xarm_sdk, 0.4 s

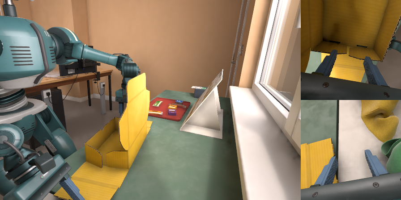R 484 -296 23, 57 7 -82, 6 -100 -5, 61. L 445 126 78, -2 0 -100, -100 0 2, 59. Base. Camera 722 -514 380, -26 92 -30, 96 28 3
right.set_servo_cartesian([484.3, -295.9, 22.6, -176.7, -34.9, 1.6])
right.set_gripper_position(469)
left.set_servo_cartesian([445.4, 126.3, 78.1, 179.1, -0.1, -89.9])
left.set_gripper_position(458)
base.move(0.0, 0.0, 0.0)

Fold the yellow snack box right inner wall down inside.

right.set_servo_cartesian([483.5, -282.0, 30.9, -154.6, -31.9, -10.2])
right.set_gripper_position(482)
left.set_servo_cartesian([446.3, 126.3, 64.2, 179.6, -0.1, -89.6])
left.set_gripper_position(449)
